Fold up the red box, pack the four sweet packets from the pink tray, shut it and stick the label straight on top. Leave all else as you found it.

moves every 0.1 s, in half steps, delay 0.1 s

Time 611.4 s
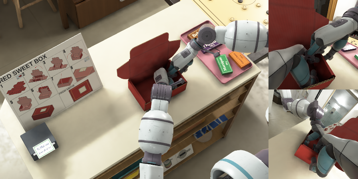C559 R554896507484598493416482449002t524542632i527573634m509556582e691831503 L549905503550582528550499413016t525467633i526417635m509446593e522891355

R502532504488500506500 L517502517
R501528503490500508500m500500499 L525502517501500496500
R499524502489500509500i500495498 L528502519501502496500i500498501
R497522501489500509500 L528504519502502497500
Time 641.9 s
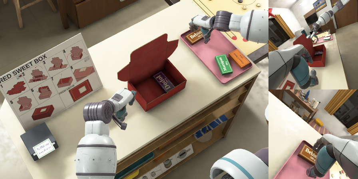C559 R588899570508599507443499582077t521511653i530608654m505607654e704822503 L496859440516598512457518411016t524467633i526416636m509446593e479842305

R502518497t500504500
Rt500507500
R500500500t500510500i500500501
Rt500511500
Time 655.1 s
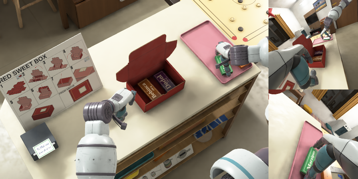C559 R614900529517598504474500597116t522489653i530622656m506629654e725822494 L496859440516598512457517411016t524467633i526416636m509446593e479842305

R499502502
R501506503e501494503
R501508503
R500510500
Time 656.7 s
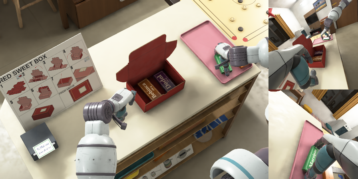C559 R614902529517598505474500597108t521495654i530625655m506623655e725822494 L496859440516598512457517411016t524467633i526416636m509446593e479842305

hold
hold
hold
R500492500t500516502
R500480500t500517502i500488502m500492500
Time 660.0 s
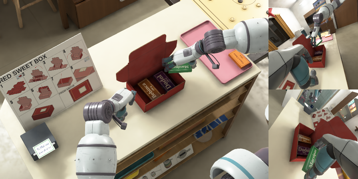C559 R553877505495597523401499484106t522495654i530622655m506621654e693811508 L496859440516598512457517411016t524467633i526416636m509446593e479842305

R450496480500462500500e450494509
R449494482500462500500
R452498482500462500500
R451504483500466500500
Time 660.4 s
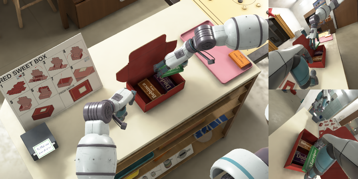C559 R543876501489597521409499458106t522495654i530622655m506621654e682811509 L496859440516598512457517411016t524467633i526416636m509446593e479842305

R449518486503474499500t499517502i500491502
R448536491501484498500
R450552495500492500500e443524495
R457560499498498499500
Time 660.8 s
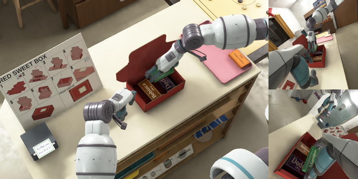C559 R533881499487597520418500443106t521495654i530622655m506621654e670815509 L496860440516598512457517411016t524467633i526416636m509446593e479842305

R470562501495500497500
R485560504493500495500
R494546505493500495500
R497530505t500513502i500493502m500494501
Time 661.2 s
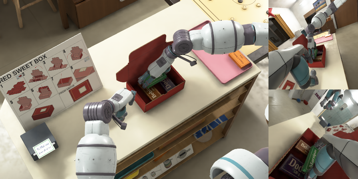C559 R527894499489598516418500443106t521495654i530622655m506621654e663821507 L496860440516598512457517411016t524467633i526416636m509446593e479842305

R499516502498500499500t500504501i500498501m500498500
Rt500499500i500499500m500500499
Ri500499500m500501500
R500500500500500500500t500501500i500501500
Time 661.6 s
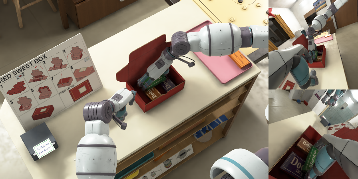C559 R527896499490598514418500443110t521492653i530623655m506621654e663823507 L496859440516598512457517411016t524467633i526416636m509446593e479842305

Rt500501501m500502501
Rt500500501i500504499m500503500
Rt500496499i500511496m500508500
Rt501495498i500512495m500507499
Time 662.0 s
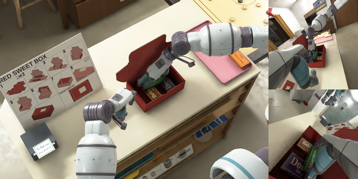C559 R527897499490598514418500443114t521490653i530626655m506624655e663823507 L496860440516598512457517411016t524467633i526416636m509446593e479842305

R500498500i500505497
Rt500497499i500501499
Ri501500500m500501500
Ri500502499
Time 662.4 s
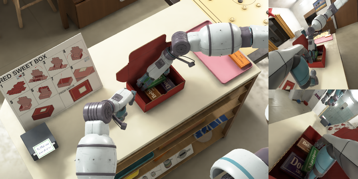C559 R527896499490598514418500443119t521485651i529627654m506630654e663823507 L496859440516598512457517411016t524467633i526416636m509446593e479842305

hold
Ri500504499
hold
hold
R505490493
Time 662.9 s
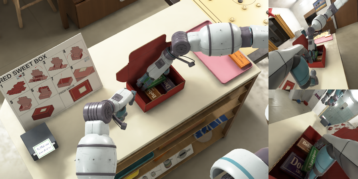C559 R527896499490598514418500443119t521485651i530628654m506631654e663823507 L496859440516598512457517411016t524467633i526416636m509446593e479842305

R509478487e513482506
R519456479e520470509
R527440475498502499500e529464510
R534424479497506498500e536460511
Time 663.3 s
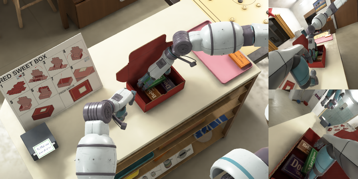C559 R530890496490598515418500443119t521485651i530629654m506631654e667817508 L496859440516598512457518411016t524467633i526416636m509446593e479841305

R541424490495512497500e544460511
R552440509495520497500e558464508
R560466526495528497500e570474504
R567484541497534501500e578480500
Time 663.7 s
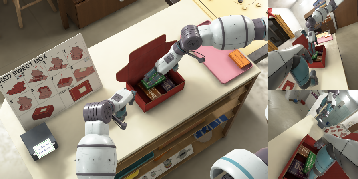C559 R539877496493599513412500452119t521485651i530629654m506631654e678810510 L496860440516598512457518411016t524467633i526416636m509446593e479842305

R570492546498536499500
R572494547500538500500
R569494548500538500500
R570498546500538500500
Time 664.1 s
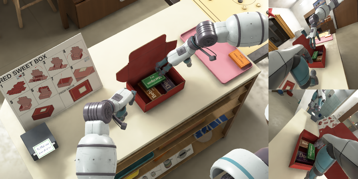C559 R553875505496599514403500476119t521485651i530629654m506631654e694808508 L496859440516598512457518411016t524467633i526416636m509446593e479842305

R572498547500538500500e572488484
R571496549500538500500e567488483
R571494549500538500500e566488482
R574502544501538498500e565496479
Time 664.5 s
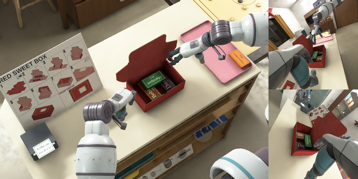C559 R568874514500599514400499503119t521485651i530629654m506631654e709806505 L496859440516598512457518411016t524467633i526416636m509446593e479842305

R580504543501540498500e567496476
R584510536501538498500e567496473
R588516534501538498500e568496472
R593520530501538498500
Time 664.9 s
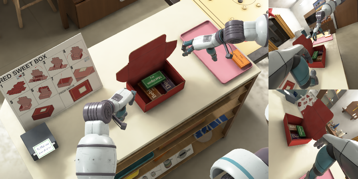C559 R584876522504599513405500530119t521485651i530629654m506631654e723805499 L496860440516598512457518411016t524467633i526416636m509446593e479842305

R597522528503538499500
R598524526504538498500
R598524526502538497500
R598526526501540498500
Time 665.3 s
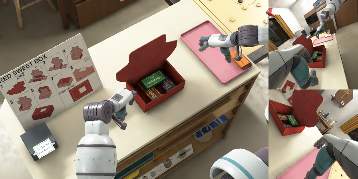C559 R604880528508599513416500555119t521485651i530629654m506631654e736805491 L496859440516598512457518411016t524467633i526416636m509446593e479842305

R598526526501538498500e554486464
R598526526502538497500
R594522526502536497500
R576520521501530498500
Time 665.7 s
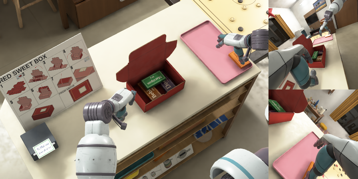C559 R625885533512599511434500575119t521485651i530629654m506631654e747803484 L496859440516598512457518411016t524467633i526416636m509446593e479842305

R551514514501520498500
R524508507501510498500
hold
hold
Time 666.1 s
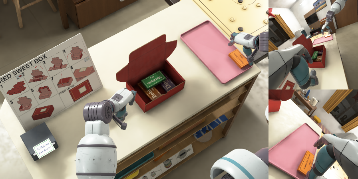C559 R634888535514599510444500583119t521485651i530629654m506631654e750802481 L496859440516598512457518411016t524467633i526416636m509446593e479842305

hold
hold
R500510500t500499499i500503498m500501499
R500522500
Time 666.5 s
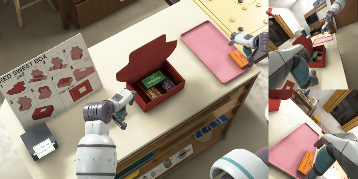C559 R634888535514598510444500583119t521485651i530629654m506631654e750802481 L496859440516598512457517411016t524467633i526416636m509446593e479842305

R499542502500498500500
R497552505t500501501i500499500m500499501
R497550505t500504502i500497500m500496501
R497534505500498500500i500498500m500495501
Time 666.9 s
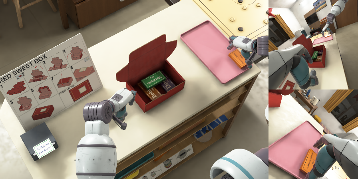C559 R633897536514598510443500582119t521485652i529622656m506631654e748806483 L496860440516598512457517411016t524467633i526416636m509446593e479842305

R498518506t500505502
R495506507m500495500
R494500505t500504501
R494500508t500505501m500498500
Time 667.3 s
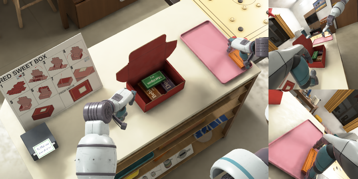C559 R633900537515598510443500582110t521491653i529618657m506624654e747807483 L496859440516598512457517411016t524467633i526416636m509446593e479842305

R494500508t500511503i500501500m500497501
R494500508t500517504i500496501m500495501
R495502507i500497500
R495502507t501508501
